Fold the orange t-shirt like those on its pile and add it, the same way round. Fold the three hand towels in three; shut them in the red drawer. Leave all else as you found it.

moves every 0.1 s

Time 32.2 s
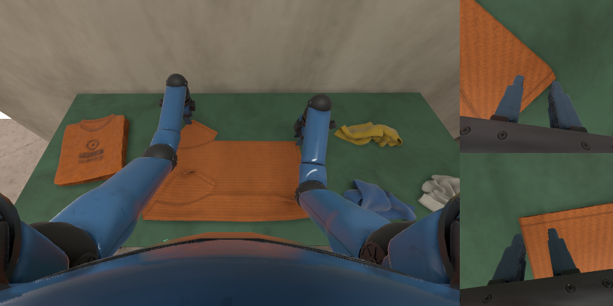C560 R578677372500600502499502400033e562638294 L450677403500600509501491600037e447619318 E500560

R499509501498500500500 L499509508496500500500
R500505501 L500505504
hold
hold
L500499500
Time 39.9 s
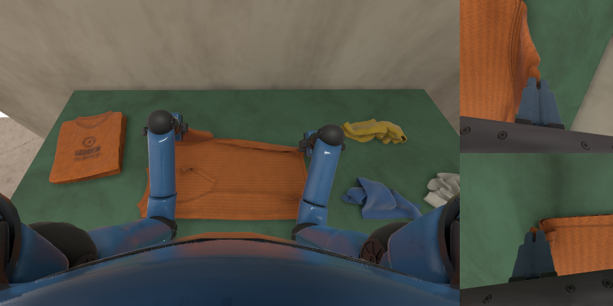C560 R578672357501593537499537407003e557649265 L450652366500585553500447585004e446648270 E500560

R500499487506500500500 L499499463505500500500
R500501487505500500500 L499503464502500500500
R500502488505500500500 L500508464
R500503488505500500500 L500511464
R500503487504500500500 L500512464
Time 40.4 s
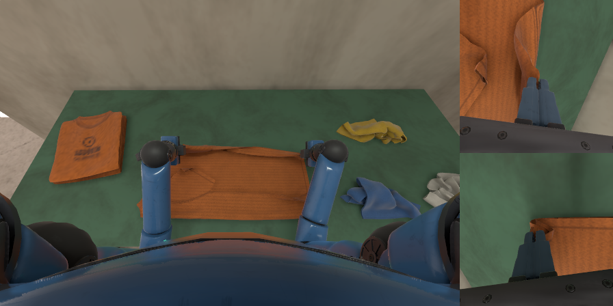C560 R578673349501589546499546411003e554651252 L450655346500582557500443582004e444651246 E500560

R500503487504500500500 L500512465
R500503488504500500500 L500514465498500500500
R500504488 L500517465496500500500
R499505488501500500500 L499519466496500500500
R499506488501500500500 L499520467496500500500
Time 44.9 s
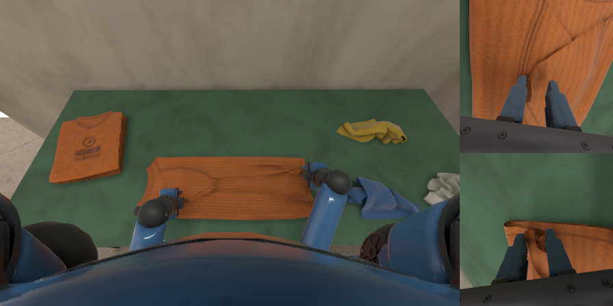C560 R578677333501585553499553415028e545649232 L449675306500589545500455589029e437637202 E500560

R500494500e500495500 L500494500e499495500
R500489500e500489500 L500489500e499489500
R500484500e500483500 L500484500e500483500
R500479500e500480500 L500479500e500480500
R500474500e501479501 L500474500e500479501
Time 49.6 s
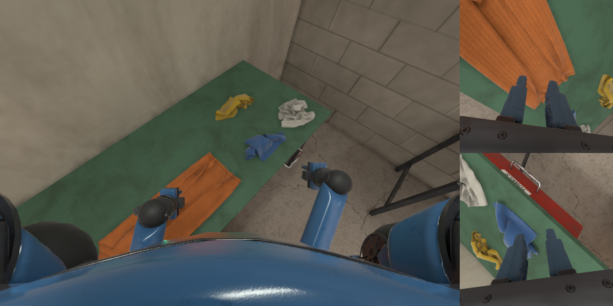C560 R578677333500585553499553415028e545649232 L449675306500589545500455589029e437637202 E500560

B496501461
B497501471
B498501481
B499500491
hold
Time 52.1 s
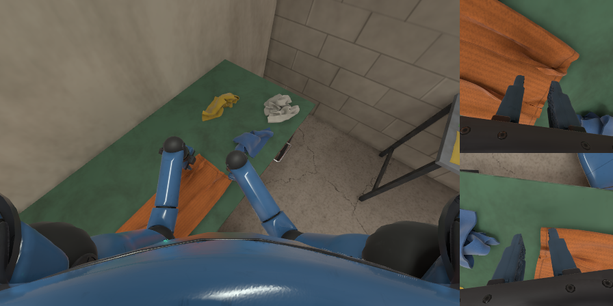C560 R508701338507598516461518410034e546650260 L452701354507598516539483590035e445649264 E500560

R481514504497507503500 L501514519496506502500
R482514504497507502500 L501514519497506502500
R483514504496506502500 L500514518497507502500
R484515504496506503500 L500514518497507502500
R485515504496506503500 L500515517496506502500
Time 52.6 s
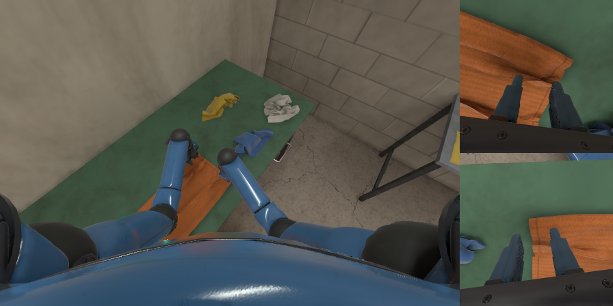C560 R499709341505599509451510414038e540648268 L453709364505599509550490586039e446646279 E500560

R486515504496506502500 L500515517496506502500
R488516504497506502500 L500515516497506502500
R489516504497506503504 L501516515497506502504
R491515503496507503500 L501516515497507503500
R494514503496506502500 L500514513497506503500
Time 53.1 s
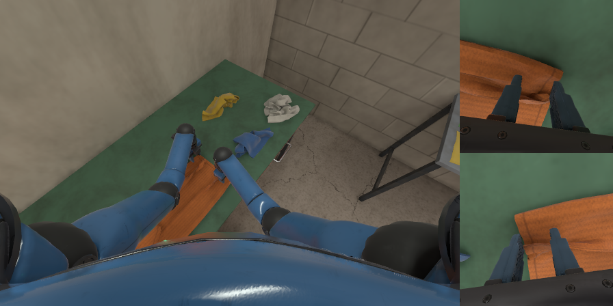C560 R493718343501600501439501421038e535645276 L453719373500600501561499579043e447639295 E500560

R497509502498504501500 L500508508498503501500
hold
hold
hold
hold
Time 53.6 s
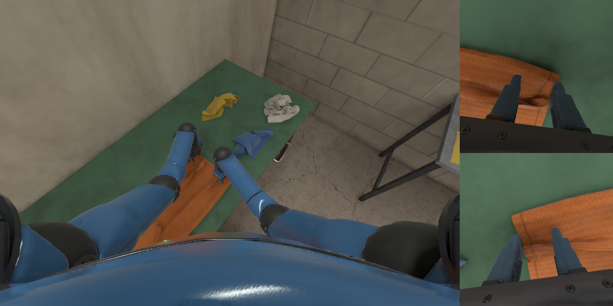C560 R492720343500600500437500422042e534644278 L453720375500600500562500578043e448636299 E500560

hold
hold
hold
R500500500
R500503499 L501502499
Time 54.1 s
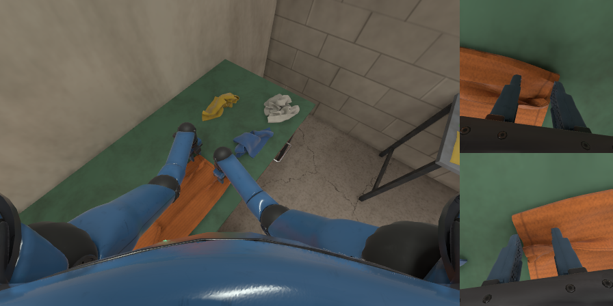C560 R492720343500600500437500422042e534644277 L453720375500600500562500578043e448636299 E500560

R501507499 L504507499
R502510499 L506510499
R502511499 L507510499
R502511499 L507511500
R502510499 L506511500
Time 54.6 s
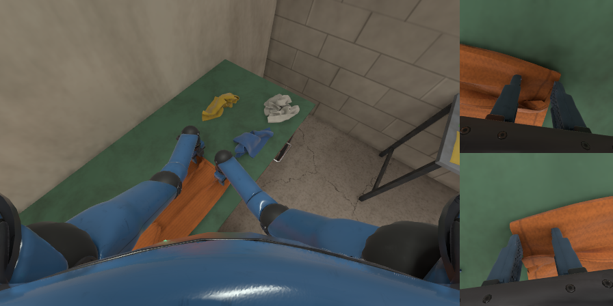C560 R493726343500600500437500422042e534644278 L456726374500600500562500578043e449634302 E500560

R502509499 L504509499
R501507499 L502507500
R500505500 L501506500
R500505500 L500505499
R500505500 L500504500
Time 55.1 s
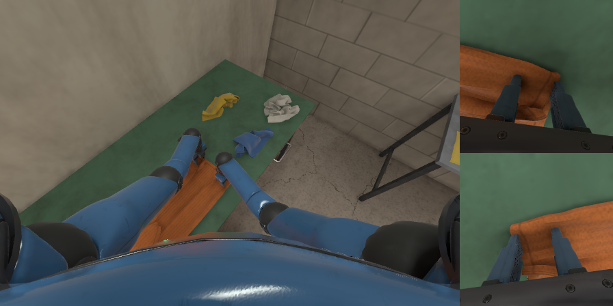C560 R493729343500600500437500422042e533643279 L457729374500600500562500578043e450632305 E500560

hold
R500503499500500500490 L500502499500501500490
R499503498500500500490 L499503498500501500490
R498502497500499500490 L498503497499500500490
R498503497
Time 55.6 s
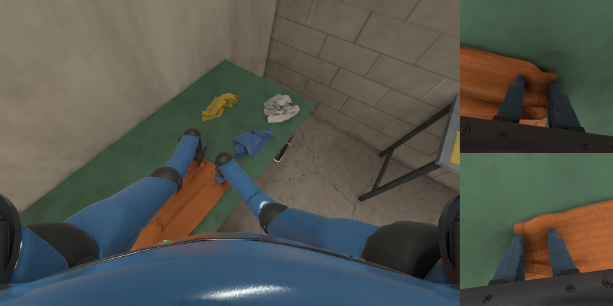C560 R493729342500600501438501422032e533643279 L456729374500600500563500578033e450632305 E500560

R499503497499500500490 L498502497500500500490
R499502497 L498502496
R499503497500500500490 L497503496499500500490
R498503497 L497503497
R499503497499500500495 L498502497499500500490
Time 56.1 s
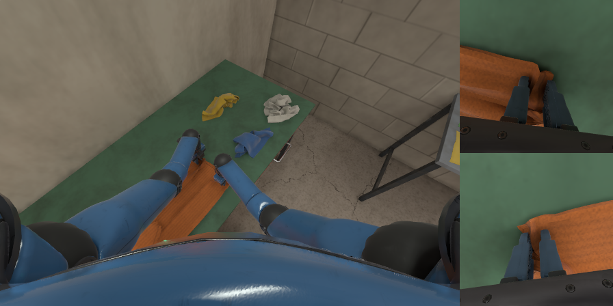C560 R492729342500600501438500422012e533644279 L456729373500600500562500578018e449633303 E500560

R499503497 L498503496500500500490
R498503497499500500494 L498503497500500500492
R498503496500500500494 L497503496
R498503496 L497503496499500500495
L497503496499500500495
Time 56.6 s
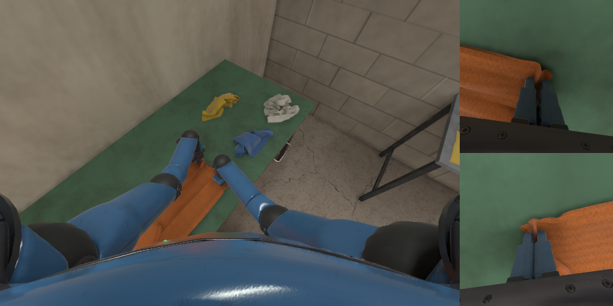C560 R491729341500600501438500422005e533644278 L455729372500600501562500578009e449635301 E500560

R499503497
R499503497499500499490 L498503497
hold
R500503498499500500500
hold
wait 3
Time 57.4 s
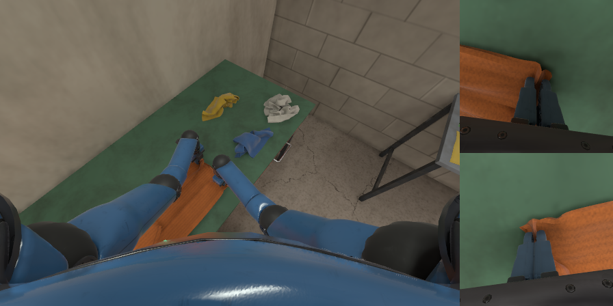C560 R490729340500600501438500422004e533644278 L455729372500600501562500578009e448635300 E500560

R501498498 L498499498
R502493497500500499500 L497494498500500499500
R502489496501500499500 L497489499501500499500
R501486496501500499500 L497486499501500499500
R500484496501500499500 L497484498501500499500
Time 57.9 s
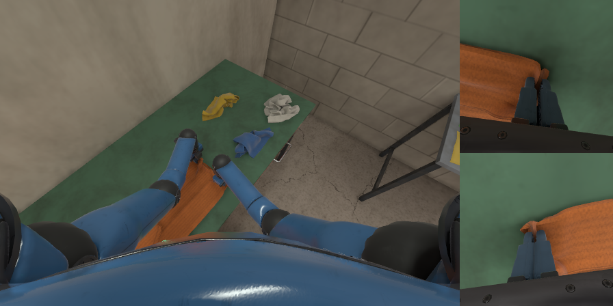C560 R491725338501600501438502422004e535645274 L454725371501600502563498578008e448638295 E500560

R500483497502500498500 L498483498501500499500
R499482497503500497500 L498481498503500498500
R498480496504500497500 L497479498504500497500
R498478495505500496500 L496478496504500496500
R497476495505500496500 L495476496504500496500
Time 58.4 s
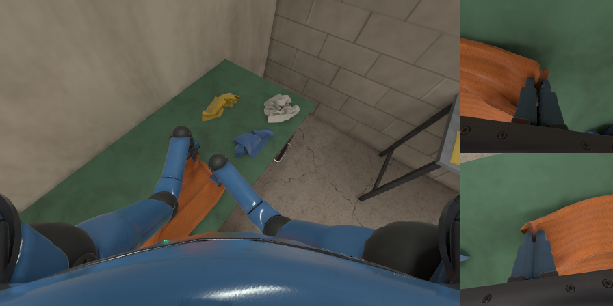C560 R491714336506599508438510422004e536647269 L452714370506600507562491578008e446643286 E500560

R496474494505500496500 L494474495504500497500
R496472493505500496500 L495472494505500497500
R496470493505500495500 L494471493505500496500
R495469493505500495500 L494469493504500496500
R494467492505500496500 L493466493504500497500
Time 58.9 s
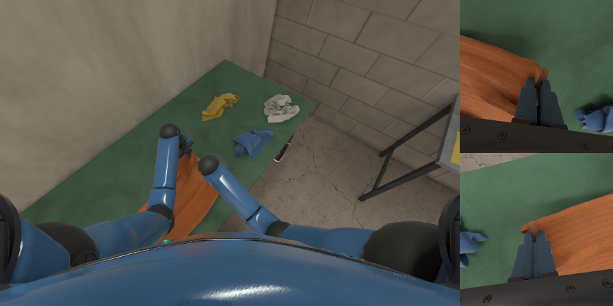C560 R488698333514597518439523424004e536648266 L449698366513598516561480576008e444646277 E500560

R494465491504500496500 L493465492504500497500
R494463490504500496500 L493463491504500496500
R493464491505500496500 L493464491504500496500
R496478495503500497500 L495478495
R499493498 L498493498
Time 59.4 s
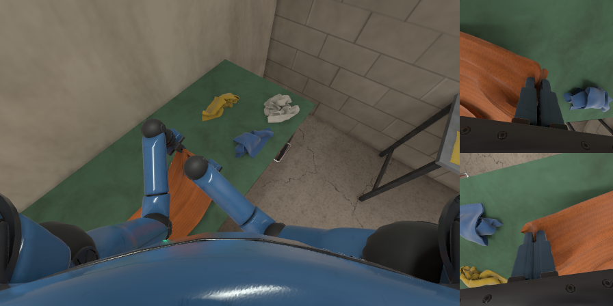C560 R485681329520595526441532426004e533647265 L445681362518596523560471575008e442648273 E500560

hold
hold
hold
R500500500
hold
